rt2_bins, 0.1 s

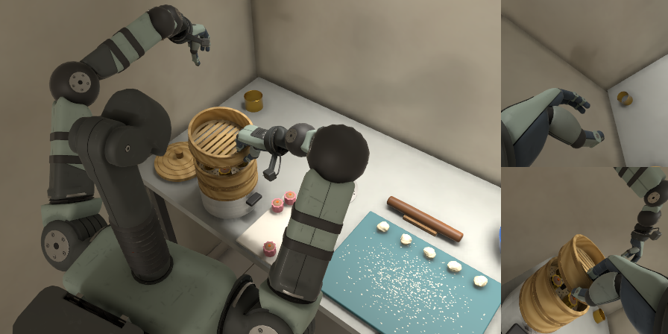R 462 61 215, 7 40 -91, 18 90 41, 2, tips 12 29 105, 17 43 106, 3 43 104, -11 44 102. L 663 281 322, 13 2 -99, -98 -18 -13, 44, tips 13 -11 105, 20 -67 105, 5 -68 105, -8 -34 55. Base. Camera -239 -384 1022, 60 36 -72, 45 -89 -7

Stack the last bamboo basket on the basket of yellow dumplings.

0 129 128 128 125 128 128 255 128 128 128 128 128 128 128 128 128 128 128 128 128 128 128 128 128 128 115 128 128 128 128 128 128 128 128 128 128 128 128 128 128 128
